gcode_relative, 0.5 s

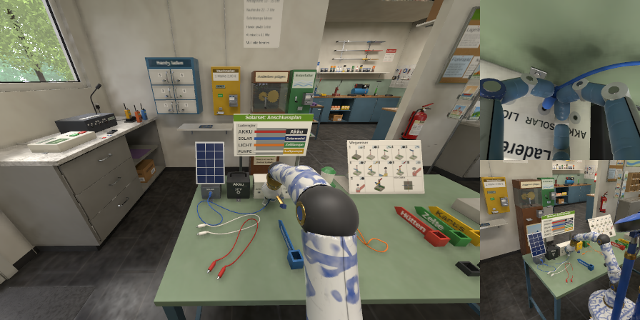R 662 2 794, 43 0 -90, 11 99 5, 5, tips 0 -16 133, 3 3 131, -8 7 132. Base. Camera 32 150 1328, 90 -1 -45, -1 -100 0

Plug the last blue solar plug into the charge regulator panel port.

G91 G1 X4.2 Y0.5 Z-0.1 A0.0 B0.0 C0.0 S0.0
